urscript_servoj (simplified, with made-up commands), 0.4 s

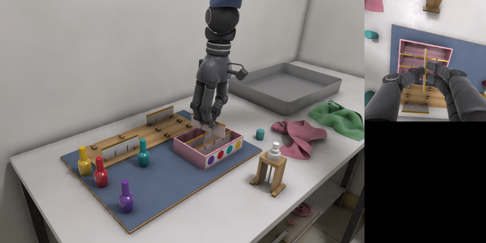R joints 108 23 -108 107 -71 14 55, 704 0 110, -3 6 -100, -48 87 7, 0, tips 0 -11 176, 15 10 178, -15 10 178. Torso joints 575. Camera 65 333 486, 82 -32 -48, -35 -93 3
servoj([1.8791, 0.3941, -1.8873, 1.8695, -1.2424, 0.2494, 0.9662])
rq_move(255)
set_thumb([0.000, -0.011, 0.176])
set_index([0.015, 0.010, 0.178])
set_middle([-0.015, 0.010, 0.178])
set_torso([0.575])

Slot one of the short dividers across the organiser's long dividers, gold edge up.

servoj([1.9133, 0.3961, -1.9316, 1.8959, -1.1957, 0.2657, 1.0966])
set_thumb([0.000, 0.000, 0.171])
set_index([0.015, 0.001, 0.174])
set_middle([-0.015, 0.001, 0.174])
